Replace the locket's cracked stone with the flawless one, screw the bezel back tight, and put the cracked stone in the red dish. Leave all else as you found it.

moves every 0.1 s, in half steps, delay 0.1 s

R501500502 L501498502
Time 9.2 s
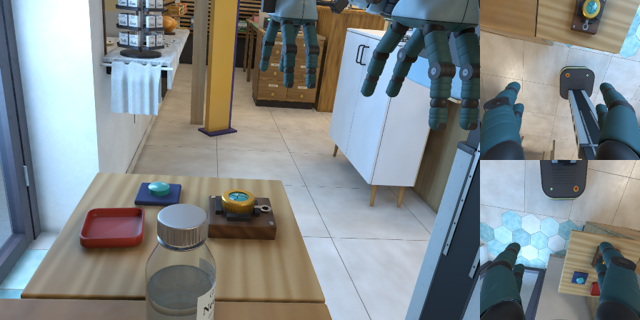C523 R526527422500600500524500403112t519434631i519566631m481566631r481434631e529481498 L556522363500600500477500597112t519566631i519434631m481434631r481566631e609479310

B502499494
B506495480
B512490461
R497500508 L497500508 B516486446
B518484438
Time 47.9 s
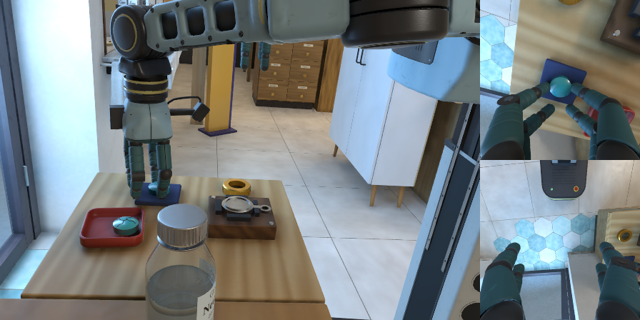C523 R513527455500600500499500400112t519434631i519566631m481566631r481434631e535481528 L474568387500600500535500406027t518522630i519479630m481486628r481515628e539495349

L504474500
L510450498r500498500
L531430486
L557422472
L586438458
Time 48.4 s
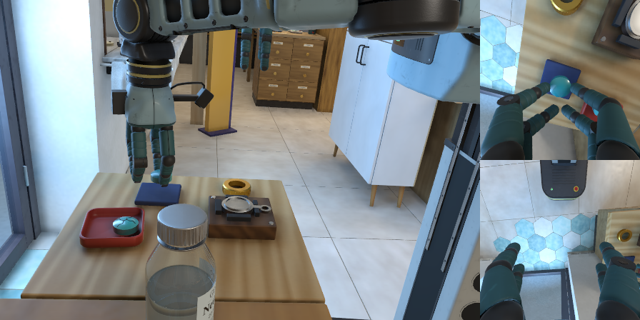C523 R513527455500600500499500400112t519434631i519566631m481566631r481434631e535481528 L476561386500600500535500406027t518522630i519479630m481491627r481510627e540493347

L607460446e580480415
L620484441e592490414
L622500440e598498420
L605516450
L581524461
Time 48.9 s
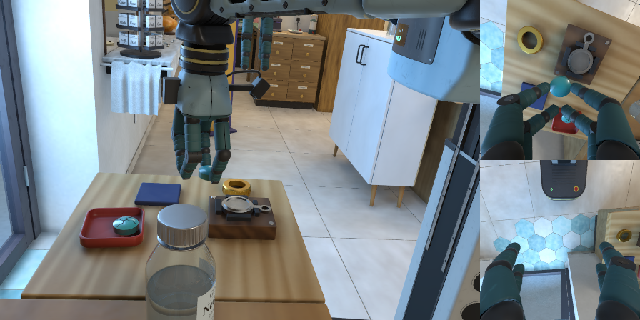C523 R513527455500600500499500400112t519434631i519566631m481566631r481434631e535481528 L496555375498600500535501406027t518522630i519479630m481491627r481510627e556489331

L551524477
hold
hold
hold
hold
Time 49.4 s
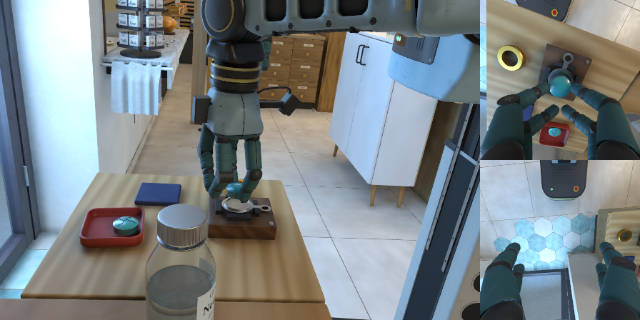C523 R513527455500600500499500400112t519434631i519566631m481566631r481434631e535482528 L504558371500600500535500406027t518522630i519479630m481491627r481510627e565491325

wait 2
L503508503
L503518503
L503524503
L503522501
hold
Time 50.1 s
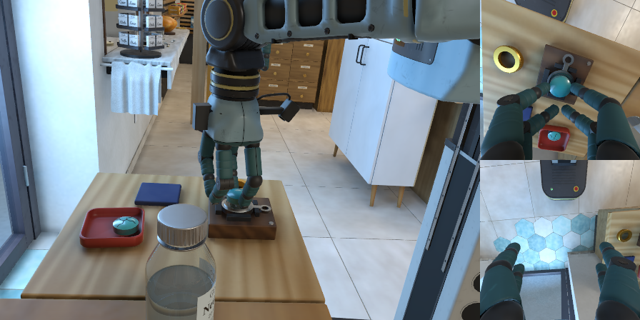C523 R513527455500600500499500400112t519434631i519566631m481566631r481434631e535481528 L504561371500600500535500406027t518522630i519479630m481491627r481510627e564491325

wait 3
Lt500496499i500507498
Lt500499500i500499500
Lt500502500i500498500m500498500r500502500
Lt500504500i500496500m500495500r500505500
Lt500509500i500492500m500486502r500514502
Lt500509500i500492500m500484503r500515503
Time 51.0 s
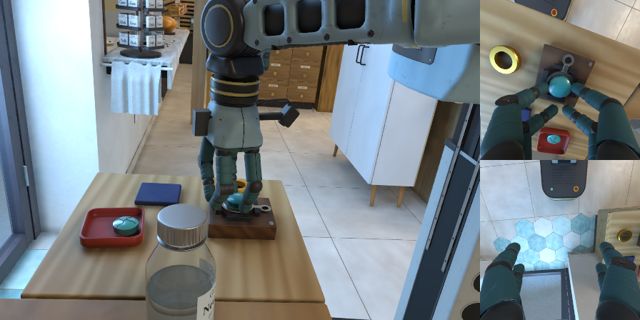C523 R513527455500600500499500400112t519434631i519566631m481566631r481434631e535482528 L504562371500600500535500406033t518525631i519476631m481489627r481512627e564492325

Lt500504500i500496500m500485503r500514503
Lm500490502r500510502
L503488503m500494501
L503470503m500496501
L505454520500504500500
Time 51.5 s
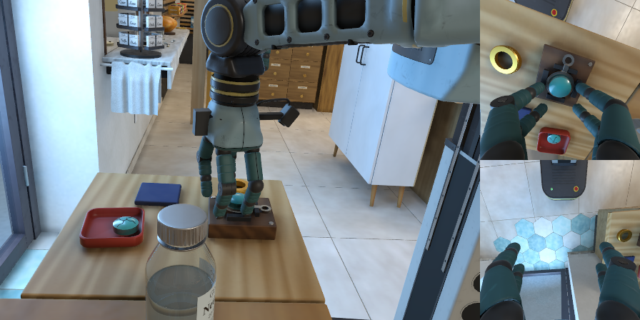C523 R513527455500600500499500400112t519434631i519566631m481566631r481434631e535481528 L504562371500600500535500406044t518530631i519470631m481472630r481528631e564492325

L511446548500510500500
L514456579500518500500
L519470604500524500500
L520496612500526500500e439488544
L519522610500526500500
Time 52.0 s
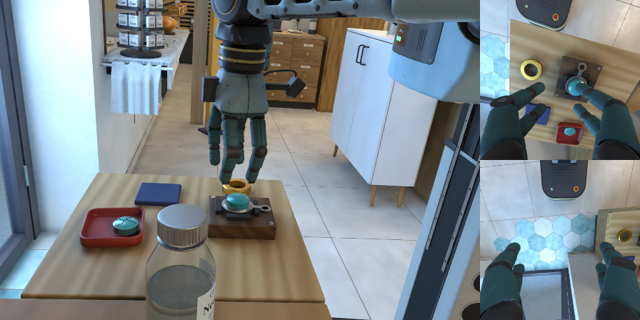C523 R513527455500600500499500400112t519434631i519566631m481566631r481434631e535481528 L506554383500600500527500404044t518530631i519470631m481470631r481529631e561490328

L517542591500526500500
L513556562500526500500
L510550535502522499500
L505534515502516499500
hold
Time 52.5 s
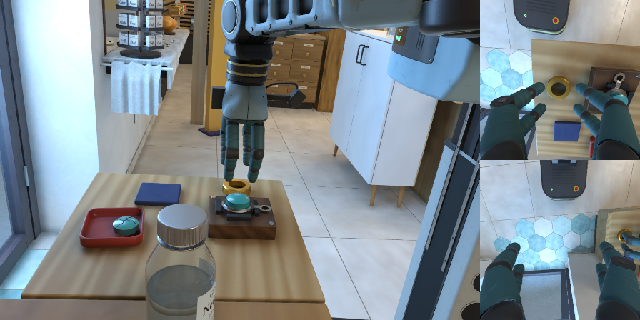C523 R513527455500600500499500400112t519434631i519566631m481566631r481434631e535481528 L508562397500600499510499401044t518530631i519470631m481470631r481529631e551490335

hold
hold
L503500501
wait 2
L503514501500494500500
L501528502500488500500
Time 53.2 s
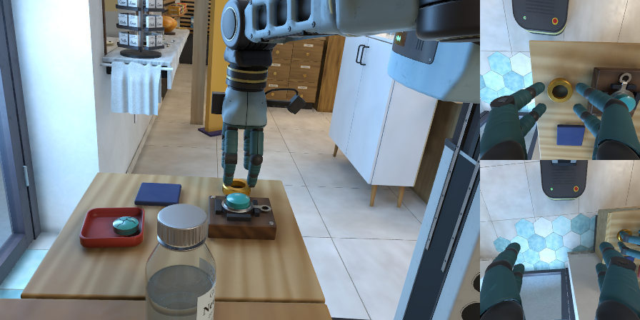C523 R513527455500600500499500400112t519434631i519566631m481566631r481434631e535481528 L509563397500600500508500400044t518530631i519470631m481470631r481529631e551491335

L501536502500484500500
L501534502501484502500
L503522503501488502500
L503512501
hold
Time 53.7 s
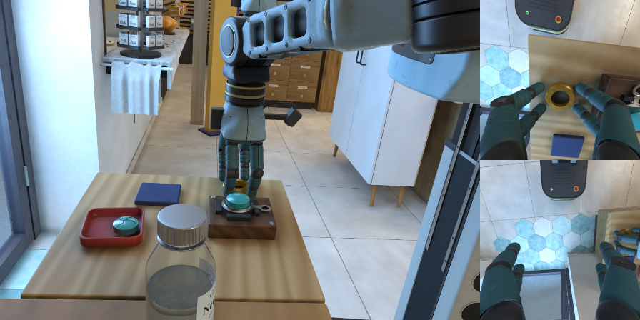C523 R513527455500600500499500400112t519434631i519566631m481566631r481434631e535481528 L508569397500600500517500401044t518530631i519470631m481470631r481529631e550494336

hold
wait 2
Lt500489500i500511500m500512500r500489500
hold
Lt500489500i500511500m500512500r500489500
Lt501500500i500501500m500502499r500499500
